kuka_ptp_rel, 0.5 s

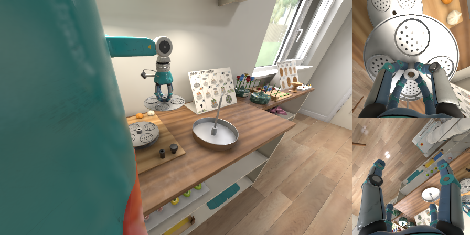R joints 92 33 -49 93 98 -115 -8, 412 -73 505, 0 0 -100, 0 100 0, 126, tips 0 -73 123, 72 0 123, 0 72 123, -72 0 123. L joints 0 72 -3 98 -109 90 111, 337 565 206, -1 0 -100, -22 98 0, 22, tips 0 18 123, 18 0 123, 0 -17 123, -17 0 123. Torso joints 612. Base. Head 60 32. Camera 121 78 428, 42 74 -53, 87 -50 0

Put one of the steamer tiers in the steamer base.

L: PTP_REL {A1 23.34, A2 -2.75, A3 -11.65, A4 -10.35, A5 -0.25, A6 7.64, A7 -18.03}
L: GRIP(7.3)
